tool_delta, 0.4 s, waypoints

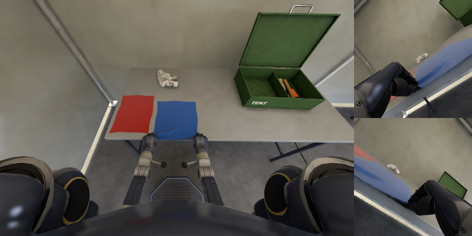R 116 701 305, -2 74 67, -2 -67 74, 0, tips 13 40 125, 20 51 126, 4 50 127, -13 47 121, -27 49 109. L -139 704 308, 5 74 67, -5 67 -74, 0, tips 14 -41 125, 20 -51 126, 4 -49 126, -13 -47 122, -27 -49 109. Base. Head 0 57. Camera 723, 0 84 54, 100 0 0

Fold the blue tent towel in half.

R500501499499500500500t504521492i500488495m501492496r500500500l500500500 L500499499501500500500t503477491i500514494m501505497r500500500l500500500 B500501500 E501500
